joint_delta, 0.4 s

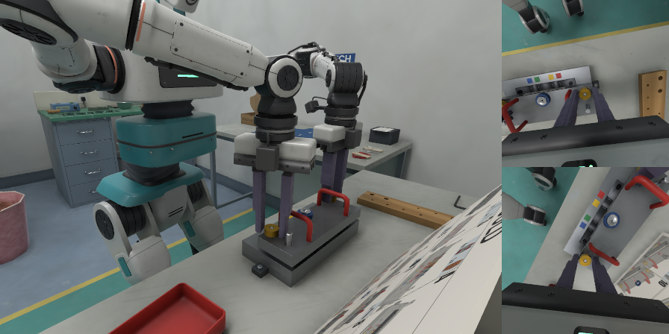R joints 106 31 -115 94 -77 73 136, 489 -151 83, 0 0 -100, 98 21 0, 34. L joints 96 13 -103 72 99 -81 -135, 530 54 83, 0 0 -100, 22 97 0, 33. Torso joints 315. Base. Camera 699 -528 344, -53 78 -32, 82 57 1

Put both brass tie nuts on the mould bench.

R501499497496508498607466 L493500510498492493384467
